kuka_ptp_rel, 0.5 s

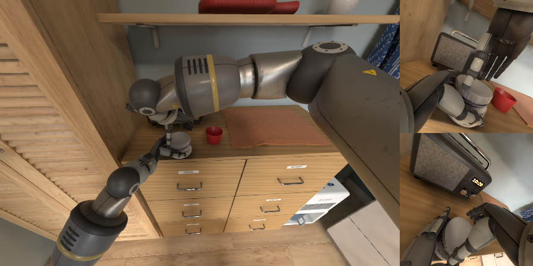R joints 122 8 -101 97 -110 97 -62, 604 51 77, 1 0 -100, 87 -50 0, 81, tips 13 -10 103, 18 89 104, 3 90 105, -11 90 102, -24 88 86. L joints 25 25 -21 127 -160 42 -101, 596 50 32, 38 -86 -34, -92 -34 -17, 81, tips 14 2 105, 19 -113 89, 2 -88 105, -12 -85 101, -23 -79 90. Torso joints 203. Camera 240 -5 364, 79 -5 -61, -6 -100 0

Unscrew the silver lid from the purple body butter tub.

R: PTP_REL {A1 -1.05, A2 -0.21, A3 -0.91, A4 -0.06, A5 -1.02, A6 -0.73, A7 0.67}
R: SET_index({index_x 0.0, index_y -1.0, index_z 0.5})
R: SET_middle({middle_x 0.0, middle_y -1.0, middle_z 0.0})
R: SET_ring({ring_x 0.0, ring_y -1.0, ring_z 0.0})
L: PTP_REL {A1 0.03, A2 -0.02, A3 -0.02, A4 -0.05, A5 0.00, A6 -0.01, A7 -0.01}
L: GRIP(74.7)
